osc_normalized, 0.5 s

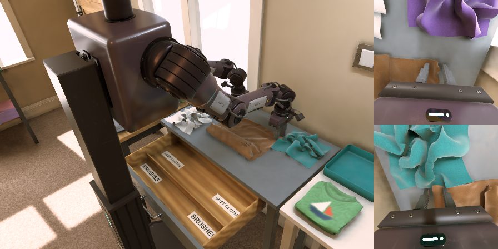R 612 -147 818, 2 0 -100, -100 0 -2, 34. L 606 99 816, 2 0 -100, 100 -1 2, 34. Base. Camera -238 -684 1613, 45 67 -59, 78 -61 -10

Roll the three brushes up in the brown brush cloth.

[-0.002, 0.001, -0.020, 0.000, 0.000, 0.000, 0.38, -0.002, 0.002, -0.025, 0.000, 0.000, 0.000, 0.39, 0.000, 0.000, 0.000]
